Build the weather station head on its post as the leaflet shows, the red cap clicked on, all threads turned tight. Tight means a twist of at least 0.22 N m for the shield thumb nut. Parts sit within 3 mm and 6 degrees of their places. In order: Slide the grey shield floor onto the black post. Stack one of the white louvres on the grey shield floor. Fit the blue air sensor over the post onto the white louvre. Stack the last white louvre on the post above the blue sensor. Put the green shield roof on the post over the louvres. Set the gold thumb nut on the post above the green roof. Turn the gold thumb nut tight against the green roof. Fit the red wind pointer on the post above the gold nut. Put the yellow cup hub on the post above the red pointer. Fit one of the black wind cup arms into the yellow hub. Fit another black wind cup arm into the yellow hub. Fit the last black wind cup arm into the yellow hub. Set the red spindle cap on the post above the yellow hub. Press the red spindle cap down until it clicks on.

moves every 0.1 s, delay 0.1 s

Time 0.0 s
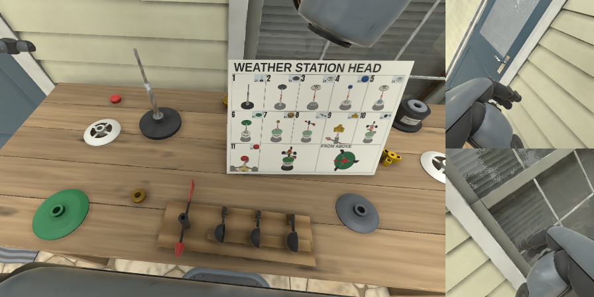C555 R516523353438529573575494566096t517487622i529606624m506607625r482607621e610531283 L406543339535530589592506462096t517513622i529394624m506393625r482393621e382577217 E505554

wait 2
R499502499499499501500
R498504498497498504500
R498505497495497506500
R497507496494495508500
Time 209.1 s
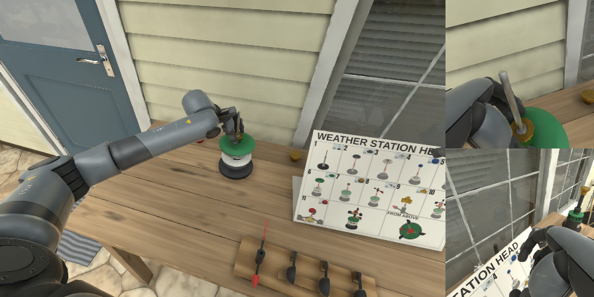C544 R617579337481582554597509521024t517518608i526574609m506544575r487540567e625576226 L504619391541591492480501402046t517485623i526422625m506422625r487460566e413584308 E517544

hold
L499500500
hold
hold
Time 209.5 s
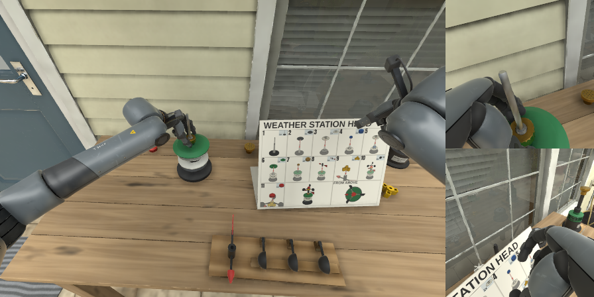C544 R593579358470582549591509540024t517518608i526574609m506544575r487540567e623576251 L472619389542591501500501400046t517485623i526422625m506422625r487460566e399584289 E505544

hold
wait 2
L496488500e495491501
L491475500
L482469500
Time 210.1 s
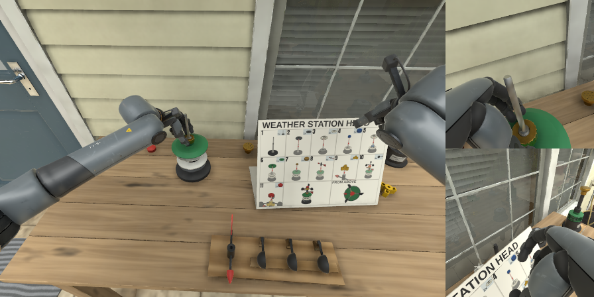C544 R592579359470582549591509541024t517518608i526574609m506544575r487540567e623576251 L469616388542591501501501400046t517485623i526422625m506422625r487460566e398582288 E505544

L474470499
L470471500
L472474500
L484483500
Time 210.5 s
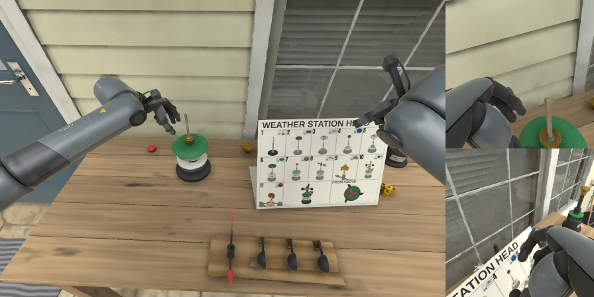C544 R592579359470582549591509541024t517518608i526574609m506544575r487540567e623576251 L460604388542591501501501400046t517485623i526422625m506422625r487460566e392575286 E505544

L495494500
hold
hold
hold
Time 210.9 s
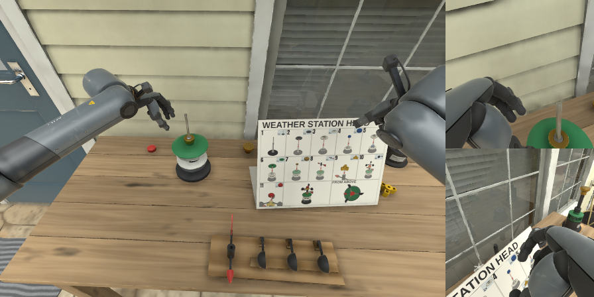C544 R592579359470582549591509541024t517518608i526574609m506544575r487540567e623576251 L455600388542591501501501400046t517485623i526422625m506422625r487460566e391573285 E505544

Lt500503501i501496501m500504498
Lt500511501i501487501m500520488
Lt500521500i502481501m500528473
Lt500524498i502477498m500528459
Lt500518497m500515464
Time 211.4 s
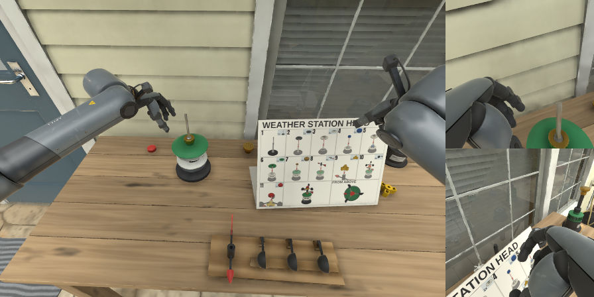C544 R592579359470582549591509541024t517518608i526574609m506544575r487540567e623576251 L455600388542591501501501400053t517495625i527410626m506441612r487460566e391573285 E505544

Lm500506478
hold
Lm500501497
hold
